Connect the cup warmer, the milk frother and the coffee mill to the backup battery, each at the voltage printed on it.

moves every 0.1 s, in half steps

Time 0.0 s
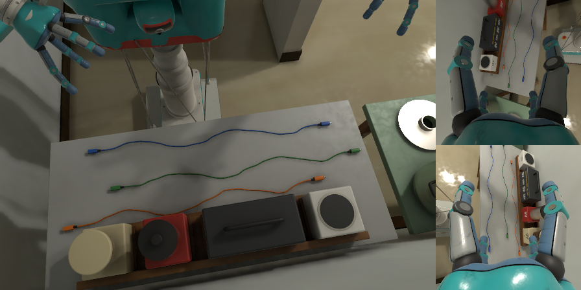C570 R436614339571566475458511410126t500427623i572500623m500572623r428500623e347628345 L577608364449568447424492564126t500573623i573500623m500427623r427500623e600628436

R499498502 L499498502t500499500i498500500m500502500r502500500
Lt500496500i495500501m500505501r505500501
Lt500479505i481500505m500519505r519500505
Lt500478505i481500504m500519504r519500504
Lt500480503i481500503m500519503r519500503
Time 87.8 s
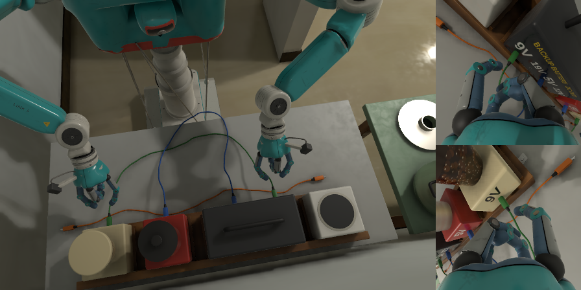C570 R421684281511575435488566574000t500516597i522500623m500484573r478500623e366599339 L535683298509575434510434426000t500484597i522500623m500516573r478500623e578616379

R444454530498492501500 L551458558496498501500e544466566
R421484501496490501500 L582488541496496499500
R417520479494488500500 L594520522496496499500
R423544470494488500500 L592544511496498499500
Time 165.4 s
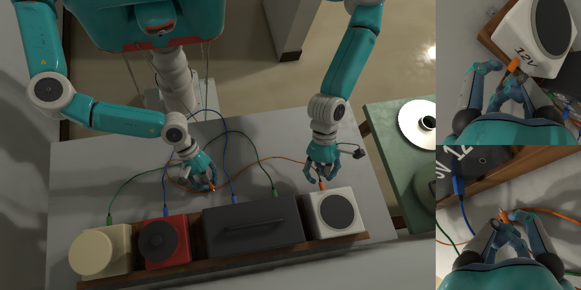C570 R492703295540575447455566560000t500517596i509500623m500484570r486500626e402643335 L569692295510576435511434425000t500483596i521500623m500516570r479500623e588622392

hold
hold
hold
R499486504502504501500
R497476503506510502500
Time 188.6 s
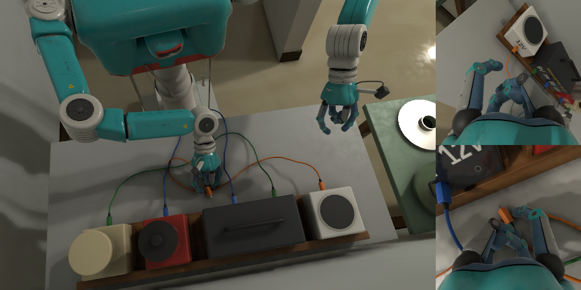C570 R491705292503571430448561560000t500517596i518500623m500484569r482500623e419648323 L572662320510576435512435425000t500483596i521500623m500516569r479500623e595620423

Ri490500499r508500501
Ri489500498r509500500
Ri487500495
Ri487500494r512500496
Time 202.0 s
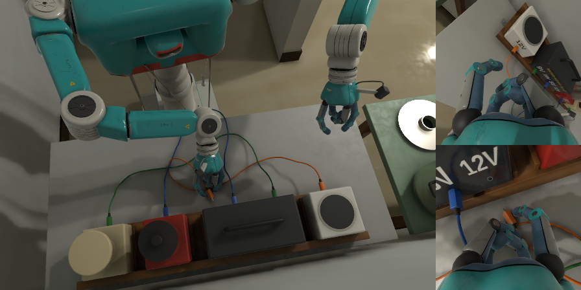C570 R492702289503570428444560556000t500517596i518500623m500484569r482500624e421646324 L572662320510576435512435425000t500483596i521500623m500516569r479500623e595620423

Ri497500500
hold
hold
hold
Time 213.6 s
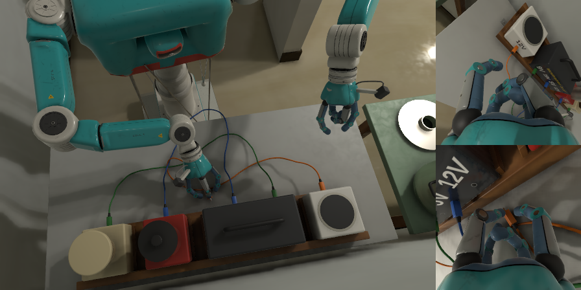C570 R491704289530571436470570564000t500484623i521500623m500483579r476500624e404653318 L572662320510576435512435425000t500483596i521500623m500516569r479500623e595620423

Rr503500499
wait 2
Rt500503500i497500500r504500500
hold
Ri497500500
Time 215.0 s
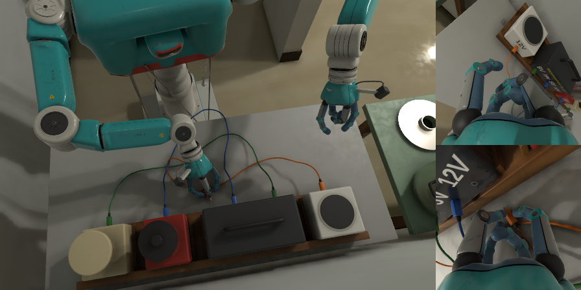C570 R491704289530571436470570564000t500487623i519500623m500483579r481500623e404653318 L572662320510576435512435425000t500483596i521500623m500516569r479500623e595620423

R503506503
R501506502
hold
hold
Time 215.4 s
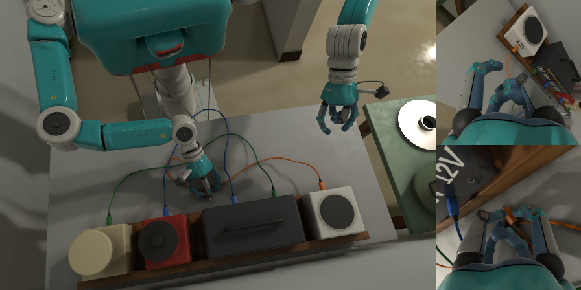C570 R491706290530571436470570564000t500486623i519500623m500483579r481500623e405654319 L572662320510576435512435425000t500483596i521500623m500516569r479500623e595620423

R498498501
R494498500t500501499
R492498498t500502499
R494498498
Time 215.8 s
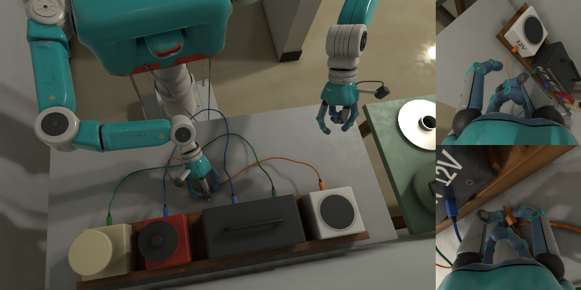C570 R490706289530571436470571564000t500487623i519500623m500483579r481500623e404654318 L572662320510576435512435425000t500483596i521500623m500516568r479500623e595620423

R494500498t500502499
R494500498
R494500498t500502500
R496500501t500501500
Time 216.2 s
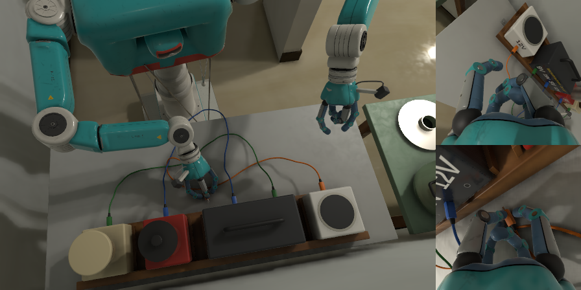C570 R489706289530571436470571564000t500488622i519500623m500483579r481500623e403654318 L572662320510576435512435425000t500483596i521500623m500516569r479500623e595620423

R498500501
Rt500500501
hold
Rt500501500
Rt500500499
Rt500500498
Rt500500498
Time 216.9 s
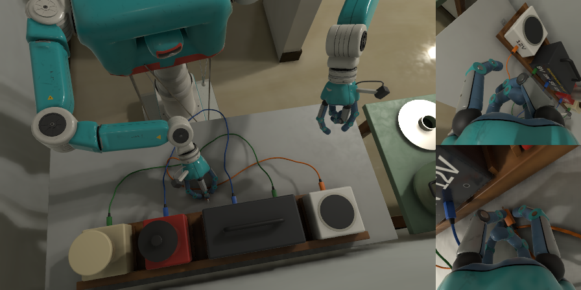C570 R489706289530571436470571564000t500487622i519500623m500483579r481500623e402654318 L572662320510576435512435425000t500483596i521500623m500516569r479500623e595620423

Rt500500499i492500500r508500500
Rt500501500i490500498r509500499
Rt500502501i490500499
Rt500503502i488500497
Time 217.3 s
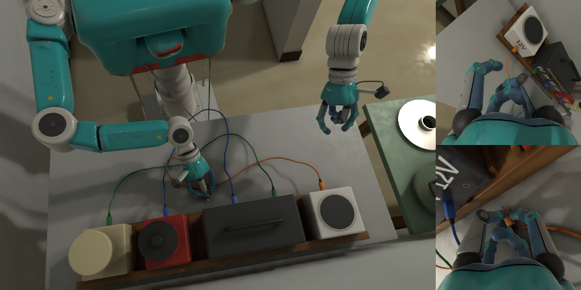C570 R489706289530571436470571564000t500487623i511500623m500483579r488500623e402654318 L572662320510576435512435425000t500483596i521500623m500516569r479500623e595620423

Ri488500496
Ri487500494
Rt500502499r505500498
Rt500502498
Rt500501496
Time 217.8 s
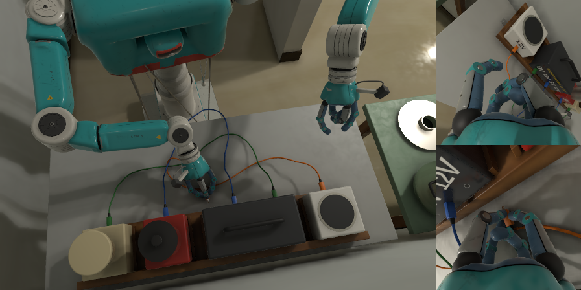C570 R489706289530571436470571564000t500488624i509500623m500483579r486500624e402654318 L572662320510576435512435425000t500483596i521500623m500516568r479500623e595620423

Rt500500495
hold
Rt500499502
hold
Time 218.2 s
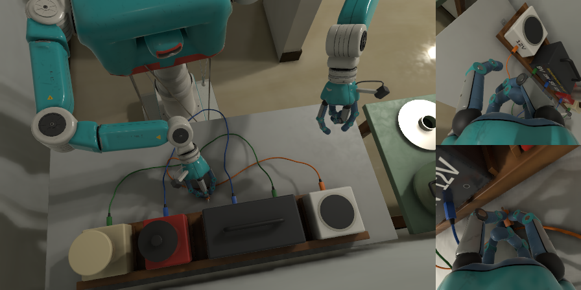C570 R489706289530571436470571564000t500487620i508500623m500483579r486500624e402654318 L572662320510576435512435425000t500483596i521500623m500516569r479500623e595620423

hold
R499496502t500500502
R499492502
R501484502t500501500
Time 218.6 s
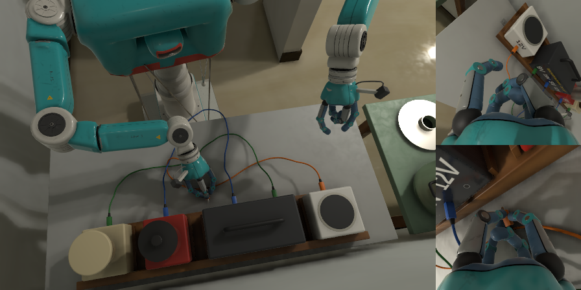C570 R489706289530571436470570564000t500487624i508500623m500483579r485500625e402654318 L572662320510576435512435425000t500483596i521500623m500516569r479500623e595620423

R501478502
R499472504t500500499
R498470506t500500498
R497470510
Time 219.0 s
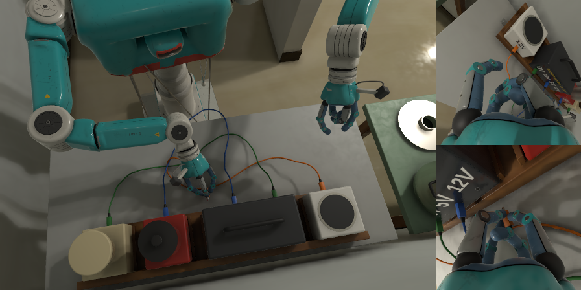C570 R489701289530571436470570564000t500486623i507500623m500483579r485500625e402651318 L572662320510576435512435425000t500483596i521500623m500516569r479500623e595620423

R499470512t500501498
R499474512t500502499
R499478510t500500501
hold
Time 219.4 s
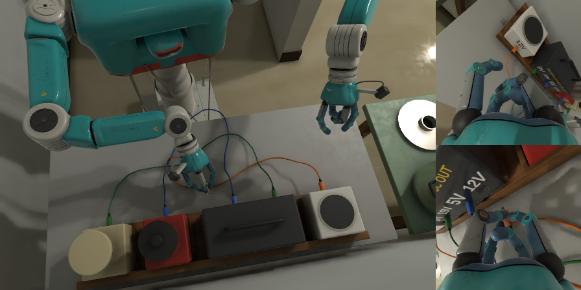C570 R489696291530571436470571564000t500487622i507500623m500483579r485500625e402648318 L572662320510576435512435425000t500483596i521500623m500516569r479500623e595620423

R499494504
hold
hold
hold
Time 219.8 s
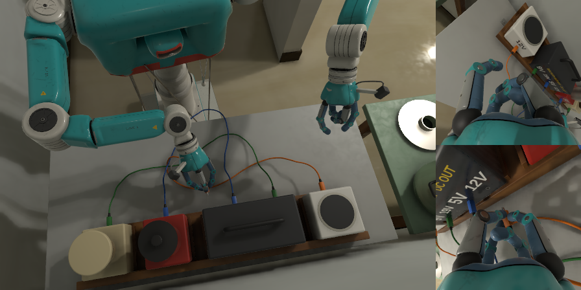C570 R488695292530571436470571564000t500487623i507500623m500483579r485500625e402648318 L572662320510576435512435425000t500483596i521500623m500516568r479500623e595620423

R512488495494508498500
R522478489488516499500
R522480479490514499500
R514490471494508498500
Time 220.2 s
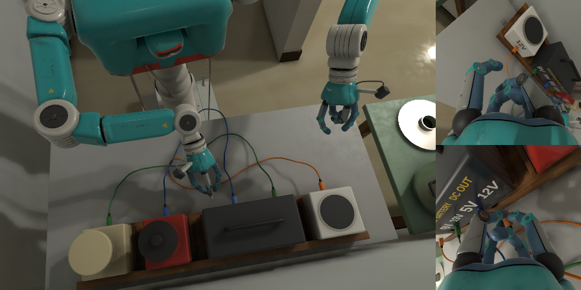C570 R492692288524567429477575562000t500487623i507500623m500483579r485500625e407647319 L572662320510576435512435425000t500483596i521500623m500516569r479500623e595620423

R507496475496504499500
R504498487
R502496494
hold
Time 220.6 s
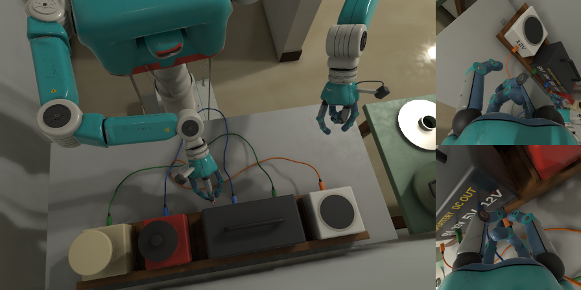C570 R493692284524566428477575562000t500487623i507500623m500483579r485500625e409647319 L572662320510576435512435425000t500483596i521500623m500516569r479500623e595620423

hold
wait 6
R499498496
R501498490
R503498490
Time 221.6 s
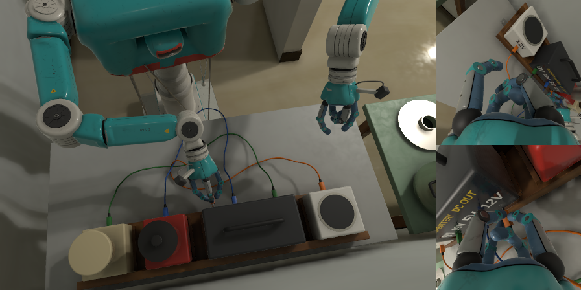C570 R493692283524566428477575562000t500487623i507500623m500483579r485500625e409647319 L572662320510576435512435425000t500483596i521500623m500516569r479500623e595620423

R502498494
R501498496
R501500498
R502502499
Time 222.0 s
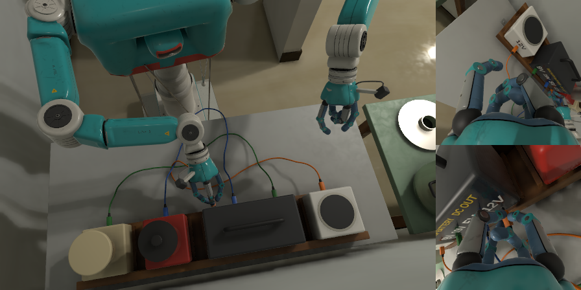C570 R494693282524566428477575562000t500487623i507500623m500483579r485500625e409648319 L572662320510576435512435425000t500483596i521500623m500516569r479500623e595620423

R503502497
hold
R501496496
hold
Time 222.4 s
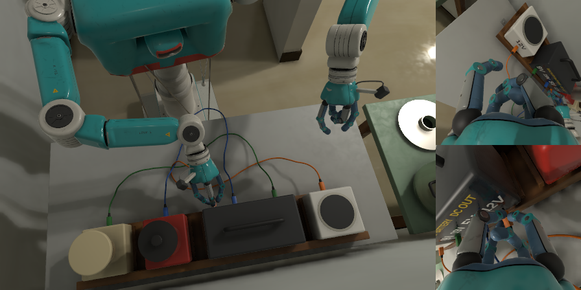C570 R494693281524566428477575562000t500487623i507500622m500483579r485500625e410648320 L572662320510576435512435425000t500483596i521500623m500516569r479500623e595620423

hold
R499498498
hold
hold
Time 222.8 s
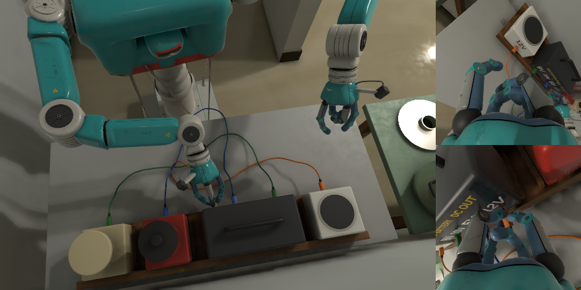C570 R494693281524566428477575562000t500487623i506500622m500483579r484500625e410648320 L572662320510576435512435425000t500483596i521500623m500516568r479500623e595620423

hold
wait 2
R499496496
hold
R500498494
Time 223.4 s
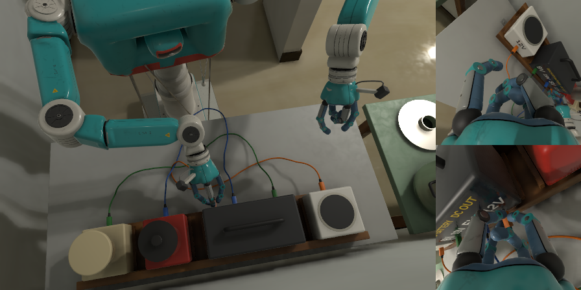C570 R494693281524566428477575562000t500487623i506500622m500483579r484500625e410648320 L572662320510576435512435425000t500483596i521500623m500516569r479500623e595620423

hold
R501498498
hold
hold
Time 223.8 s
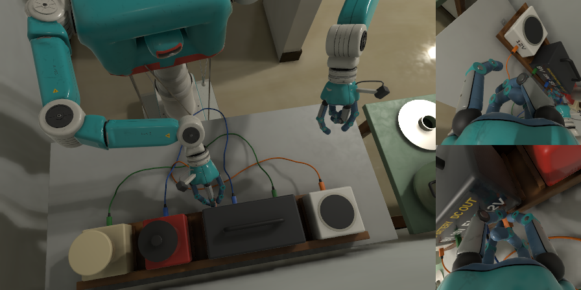C570 R494693280524566428477575562000t500487623i506500622m500483579r484500625e410648320 L572662320510576435512435425000t500483596i521500623m500516568r479500623e595620423

hold
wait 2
R499498498492500498500
R499498496484500498500
R500498494482502497500
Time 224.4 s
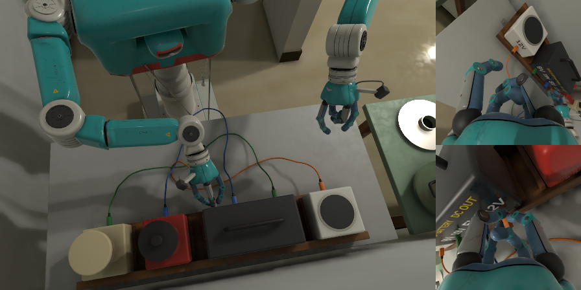C570 R494693280525561425478579557000t500487623i505500621m500483579r484500625e410649320 L572662320510576435512435425000t500483596i521500623m500516569r479500623e595620423

R500496494482502497500
R501496498484500498500
R499496496488500499500
R499498496494500498500
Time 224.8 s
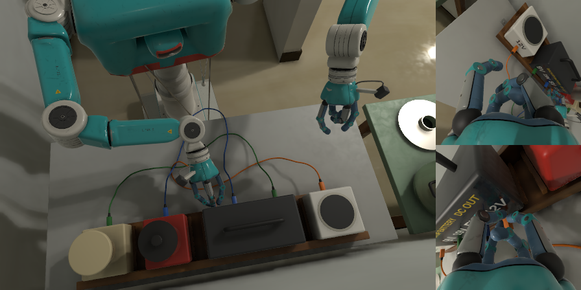C570 R494693280525553419479585549000t500487623i505500621m500483579r483500625e410650320 L572662320510576435512435425000t500483596i521500623m500516568r479500623e595620423

R501500496
R502500494
R502500494
hold
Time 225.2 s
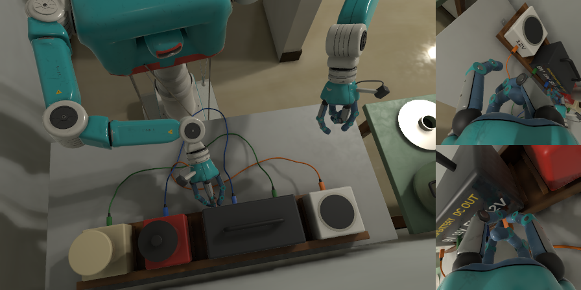C570 R494694279526552419480585548000t500487623i504500620m500483579r483500625e410650320 L572662320510576435512434425000t500483596i521500623m500516569r479500623e595620423

hold
R501496496
R501496498
hold
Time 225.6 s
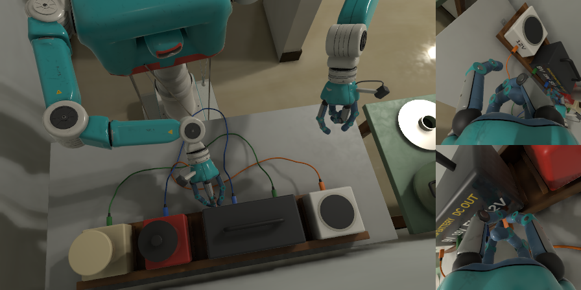C570 R494694279526552418480585548000t500487623i504500621m500483579r483500625e410650320 L572662320510576435512435425000t500483596i521500623m500516568r479500623e595620423

R499496498
hold
hold
hold
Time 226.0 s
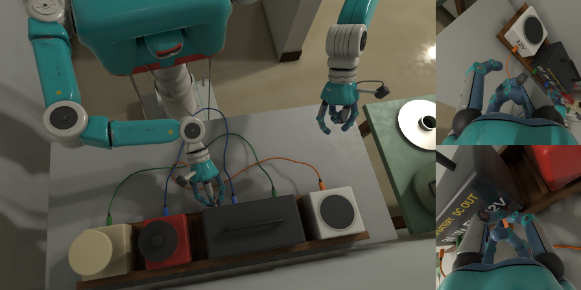C570 R494694279526552418480585548000t500487623i504500621m500483579r483500625e410650320 L572662320510576435512435425000t500483596i521500623m500516569r479500623e595620423

R499496502
R498494508
R497494510
R499494512
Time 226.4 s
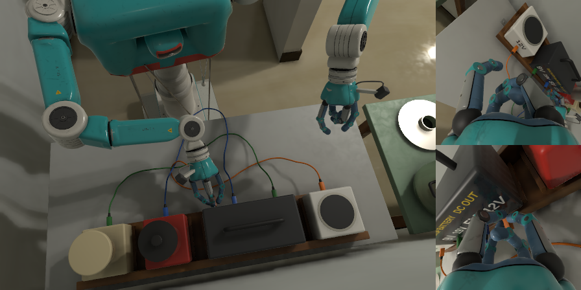C570 R494693281525552418480585548000t500487623i505500621m500483579r483500625e410650320 L572662320510576435512435425000t500483596i521500623m500516569r479500623e595620423

R499494512
R497494510
hold
R499496504
hold
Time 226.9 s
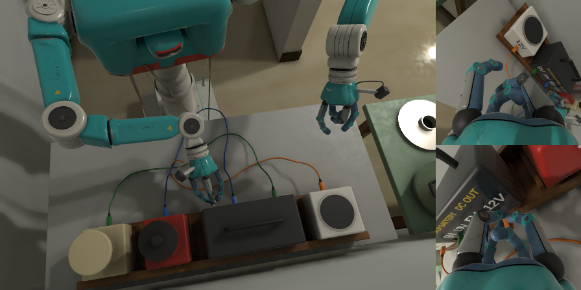C570 R494693282525552418480585548000t500487623i505500621m500483579r483500625e410650320 L572662320510576435512435425000t500483596i521500623m500516568r479500623e595620423

hold
hold
hold
hold
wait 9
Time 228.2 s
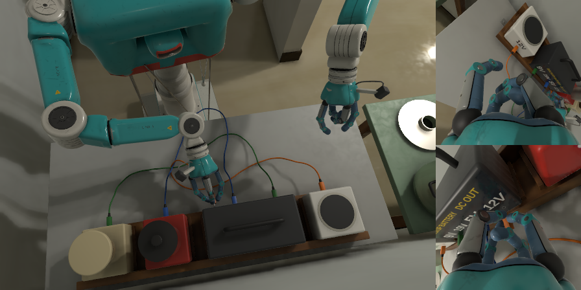C570 R494693282525552418480585548000t500487623i505500621m500483579r483500625e410650320 L572662320510576435512435425000t500483596i521500623m500516568r479500623e595620423

hold
hold
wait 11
R493502504504498501500
R485508508510494503500
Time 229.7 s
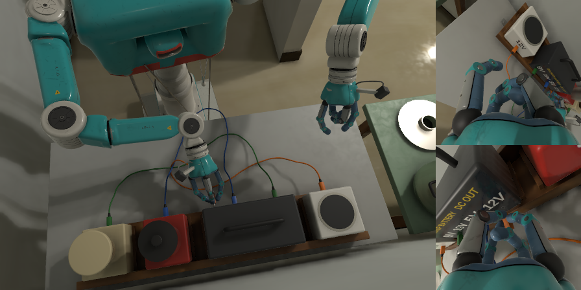C570 R493694283526553419479585549000t500487623i505500621m500483579r483500625e409650319 L572662320510576435512435425000t500483596i521500623m500516568r479500623e595620423

R483514510516488502500
R483520510520486503500
R488528507522488504500
R495532503520488503500e487502496
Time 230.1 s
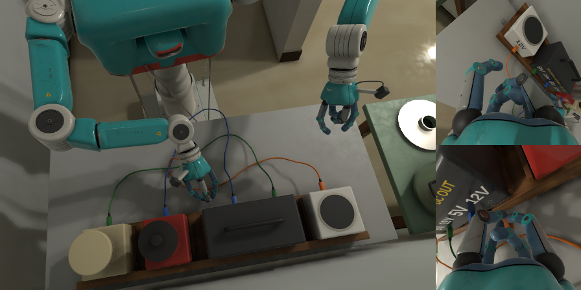C570 R490699285531564430472577558000t500487623i505500621m500483579r483500625e403651318 L572662320510576435512435425000t500483596i521500623m500516569r479500623e595620423

R498530499513492504500e494504498
R498524501508494502500
R499518502
R498512501
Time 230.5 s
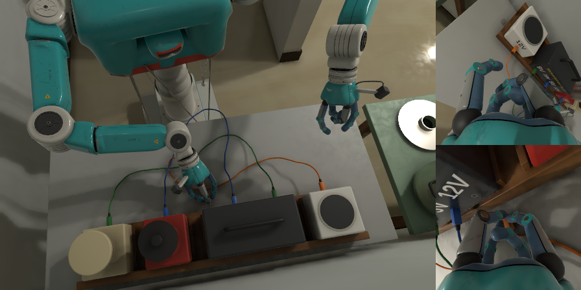C570 R490705285533569436468572562000t500487623i505500621m500483579r483500625e401652318 L572662320510576435512435425000t500483596i521500623m500516568r479500623e595620423

hold
R499500502
hold
hold
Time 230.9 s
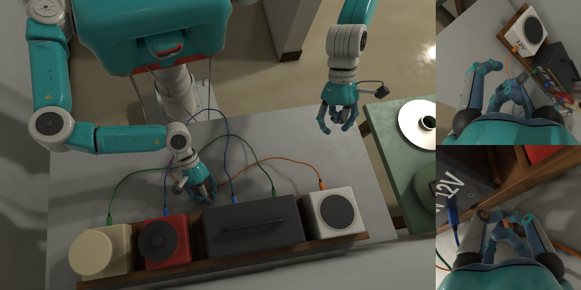C570 R490706285533569436468572562000t500487623i505500621m500483579r483500625e401652318 L572662320510576435512435425000t500483596i521500623m500516568r479500623e595620423

Ri507500501r494500499
Ri508500500r492500499
Ri508500500
Ri508500499r492500498
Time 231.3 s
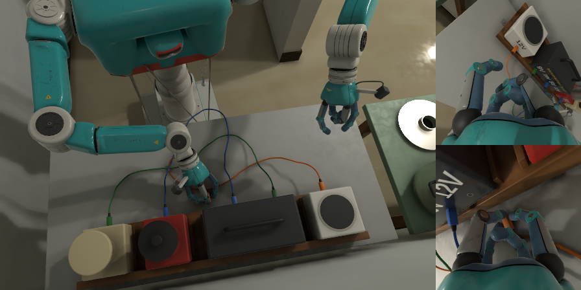C570 R490706285533569436468572562000t500487623i512500621m500483579r477500624e401653318 L572662320510576435512435425000t500483596i521500623m500516569r479500623e595620423

Rt500501500i510500501r497500498
Rt500502500i507500501r502500499
Rt500503500r505500500
hold
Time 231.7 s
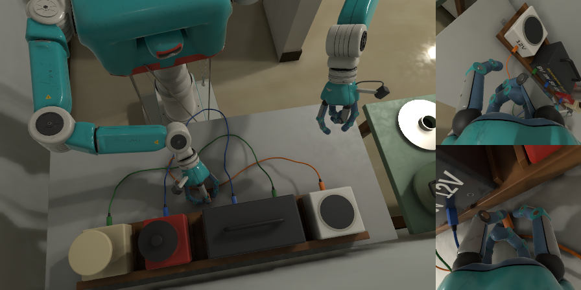C570 R490706285533569436468572562000t500487623i519500621m500483579r477500623e401653318 L572662320510576435512435425000t500483596i521500623m500516568r479500623e595620423

hold
Rt500501498
Rt500500498
Rt500499498
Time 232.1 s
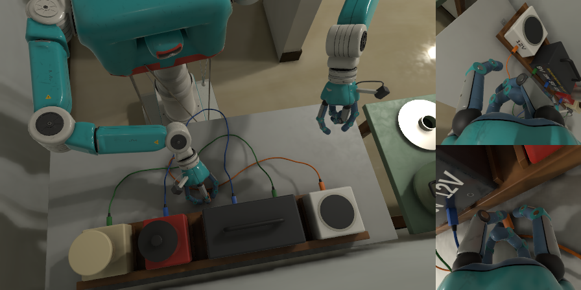C570 R490706285533569436468572562000t500488622i519500622m500483579r480500623e401653318 L572662320510576435512435425000t500483596i521500623m500516569r479500623e595620423

hold
R499492502t500499500
R501488502500502500500t500500501
R505484505500508500500t500500502i500500501
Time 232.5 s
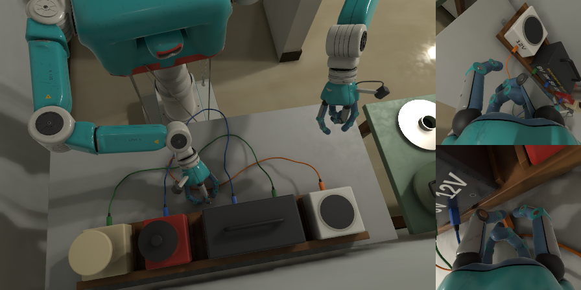C570 R490705285532570436469572562000t500487622i519500622m500483579r480500623e402652318 L572662320510576435512435425000t500483596i521500623m500516568r479500623e595620423

R507486512500516500500
R508492517502522501500i500500501
R510498517502524501500
R507498512501518502500
